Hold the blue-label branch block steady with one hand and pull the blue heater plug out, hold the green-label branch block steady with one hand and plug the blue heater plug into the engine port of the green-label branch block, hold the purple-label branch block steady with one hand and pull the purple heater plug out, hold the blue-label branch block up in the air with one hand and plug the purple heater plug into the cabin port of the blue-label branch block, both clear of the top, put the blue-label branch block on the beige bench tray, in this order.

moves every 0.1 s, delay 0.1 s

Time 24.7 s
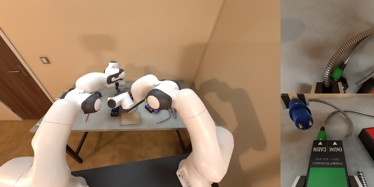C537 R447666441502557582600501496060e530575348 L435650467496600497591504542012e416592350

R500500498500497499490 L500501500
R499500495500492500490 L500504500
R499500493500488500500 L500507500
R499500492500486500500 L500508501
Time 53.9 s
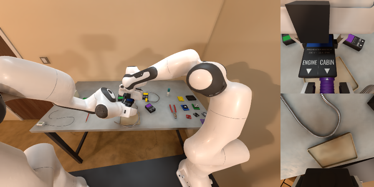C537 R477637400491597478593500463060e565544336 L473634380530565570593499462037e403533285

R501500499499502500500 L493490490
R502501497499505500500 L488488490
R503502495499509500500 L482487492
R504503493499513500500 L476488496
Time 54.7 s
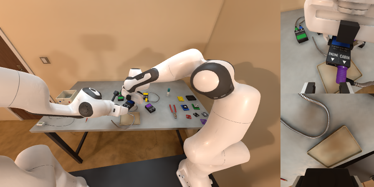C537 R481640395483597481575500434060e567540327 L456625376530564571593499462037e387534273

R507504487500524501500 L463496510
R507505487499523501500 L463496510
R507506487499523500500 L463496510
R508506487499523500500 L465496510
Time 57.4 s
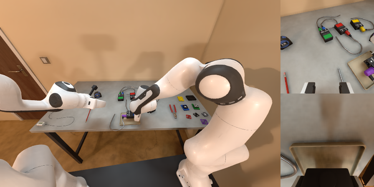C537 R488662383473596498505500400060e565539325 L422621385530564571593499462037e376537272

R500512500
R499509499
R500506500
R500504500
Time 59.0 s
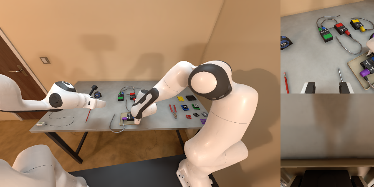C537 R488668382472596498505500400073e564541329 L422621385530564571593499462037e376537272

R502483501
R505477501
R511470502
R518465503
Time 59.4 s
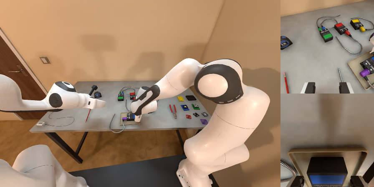C537 R490658383472596499505500400073e566537319 L422621385530564571593499462037e376537272

R526463504
R531463504
R531467505
R527472505
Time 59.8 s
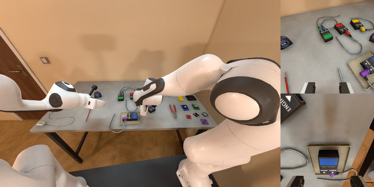C537 R502642385472596499505500400073e567534298 L422621385530564571593499462037e376537272

R520480504
R513487502
R506494501
hold
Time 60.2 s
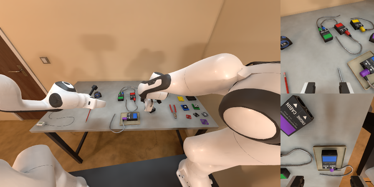C537 R509636386472596499505500400073e568534291 L422621385530564571593499462037e376537272

hold
hold
R501500500
hold
R500500500
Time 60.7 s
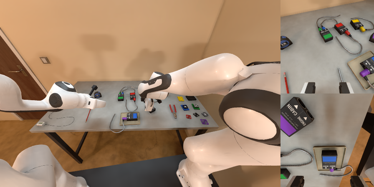C537 R509636386472596498505500400073e568534291 L422621385530564571593499462037e376537272

hold
hold
hold
hold
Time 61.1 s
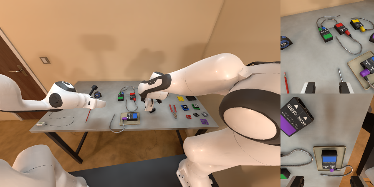C537 R509636386472596498505500400073e568534291 L422621385530564571593499462037e376537272

hold
hold
hold
hold
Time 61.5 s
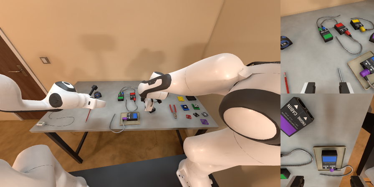C537 R509636386472596498505500400073e568534291 L422621385530564571593499462037e376537272

done
